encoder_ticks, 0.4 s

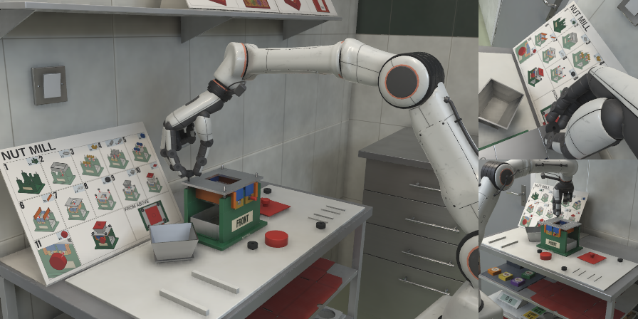R joints -8 26 68 8 73 -73, 720 200 184, -2 0 -100, 61 79 -1, 15, tips 22 46 178, 34 82 178, 10 82 178, -14 61 79, -31 59 72. Torso joints 408. Base. Camera -190 907 530, 69 -67 -27, -69 -72 2
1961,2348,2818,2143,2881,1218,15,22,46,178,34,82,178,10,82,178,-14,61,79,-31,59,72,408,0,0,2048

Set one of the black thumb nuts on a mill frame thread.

1951,2325,2854,2131,2826,1311,0,23,59,174,33,74,176,9,78,176,-15,61,79,-30,59,73,408,0,0,2048
